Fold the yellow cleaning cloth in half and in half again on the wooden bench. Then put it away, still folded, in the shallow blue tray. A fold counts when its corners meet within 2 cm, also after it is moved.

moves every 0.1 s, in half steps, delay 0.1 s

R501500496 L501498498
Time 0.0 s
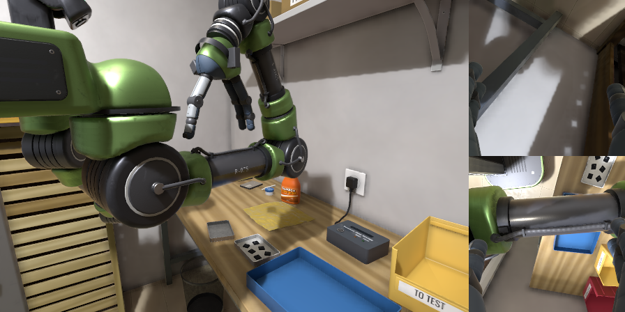C513 R493512373500600500568500573126t500425646i512574647m488574647e529535409 L375660580498588548431533436126t500575645i512426647m488426647e385600478

L492492493
L479484487
L461470478
L447454469
L447436467
L456418474
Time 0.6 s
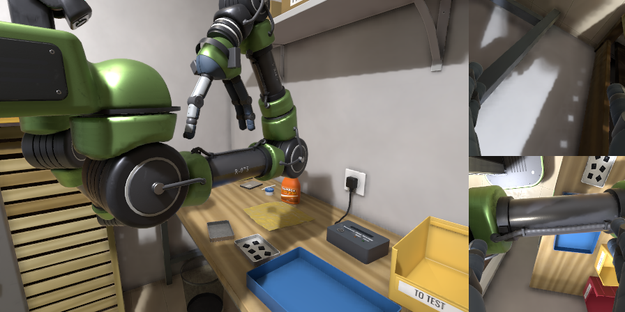C513 R493512373500600500568500573126t500425646i512574647m488574647e529535409 L370656577498588548431533436126t500575645i512426647m488426647e383602475

L472416481
L483424488
L492446493
R499500498
hold
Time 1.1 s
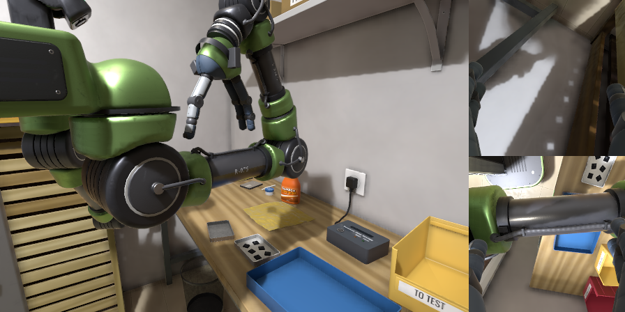C513 R493512373500600500568500573126t500425646i512574647m488574647e529535409 L364642573498588548431533436126t500575645i512426647m488426647e380604473

hold
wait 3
L501496498
L499496496
L499494496
hold
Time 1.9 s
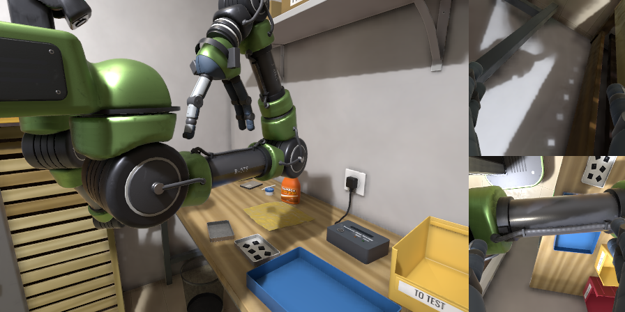C513 R493512373500600500568500573126t500425646i512574647m488574647e529535409 L363640573498588548431533436126t500575645i512426647m488426647e380604474

hold
L501498498
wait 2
R501496496 L501494498
R501488496e500492500 L501486498e502488501
R501476496e500480500 L501474498e502476501
R499462496e500466500 L501460498e500460500
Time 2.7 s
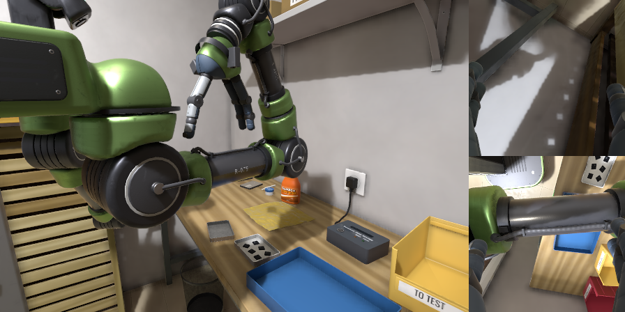C513 R493512373500600500568500573126t500425646i512574647m488574647e529535409 L363640573498588548431533436126t500575645i512426647m488426647e380603474

R499450496e500454500 L499448498e501450502
R499438496e500442500 L499436498e501444502
R499434498e500436500 L499430498e501442504
R499436498e500440500 L501434498e501442502
R501442498e500446500 L501440498e501442502
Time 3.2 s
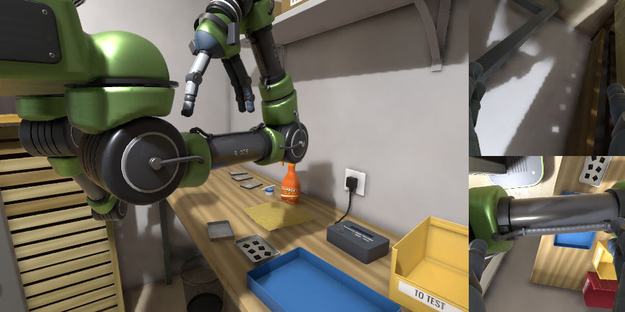C513 R493501373500600500568500573126t500425646i512574647m488574647e529524409 L363629573498588548431533436126t500575645i512426647m488426647e380594474

R501444496e500448500 L501442498e502444501
R501444496e500448500 L501442498e502444501
R499446496e500450500 L501444498e502444501
R499444496e500448500 L501442498e502444501
R499444496e500448500 L501442498e502444501
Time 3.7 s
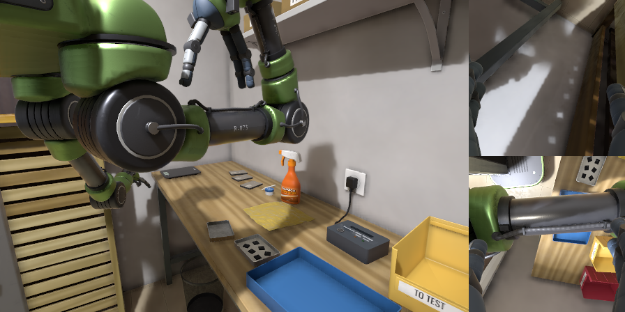C513 R493489373500600500568500573126t500425646i512574647m488574647e529513409 L363618573498588548431533436126t500575645i512426647m488426647e380583474

R501446496e500450500 L499444498e500444500
R501446496e500450500 L499444498e500444500
R501446496e500450500 L499444498e500444500
R499444496e500446500 L501440496e502444501
R499446496e500448500 L501442496e502444501
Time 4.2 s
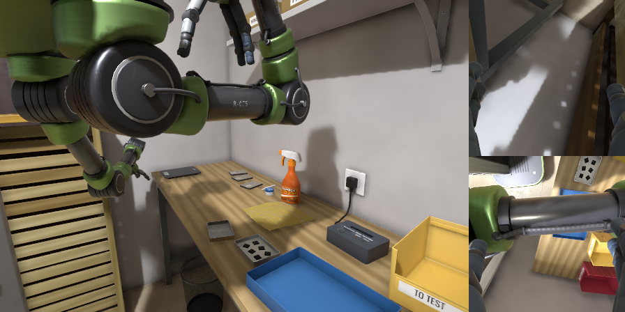C513 R493478373500600500568500573126t500425646i512574647m488574647e529501409 L363606573498588548431533436126t500575645i512426647m488426647e380571474

R499444496e500446500 L501440498e501444502
R501446496e500450500 L501444498e501446502
R501448498e500452500 L501446498e501446502
R501450498e500454500 L501448498e500446500
R499456496e498460499 L499454498e501446498
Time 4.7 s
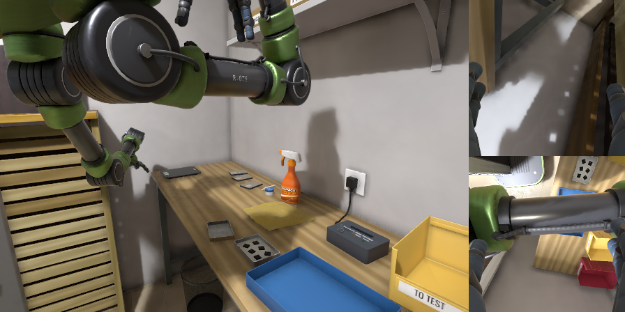C513 R493467373500600500568500573126t500425646i512574647m488574647e529490409 L363595573498588548431533436126t500575645i512426647m488426647e380560474

R499466496e498470499 L499464498e501454498
R499480496 L499478496e501470498
L501488496
hold
hold
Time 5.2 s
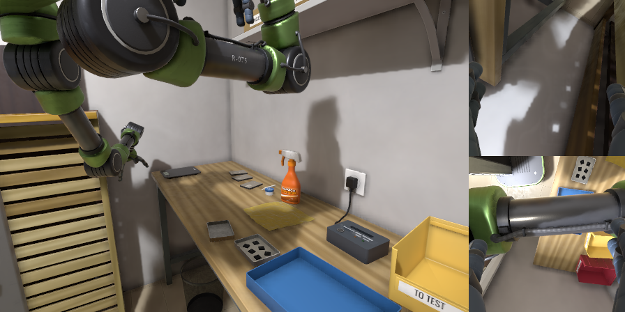C513 R493461373500600500568500573126t500425646i512574647m488574647e529484409 L363589573498588548431533436126t500575645i512426647m488426647e380553473

hold
hold
R507498498496494501500t500506500i500494500m500494500 L511494493505496497500t500494500i500506500m500506500
R515500500489486501500t500512500i500488500m500488500 L524494489511490493500t500488500i500512500m500512500
R527502508480474502500t500511500i500489500m500489500 L548492481521480487500t500488500i500512500m500512500
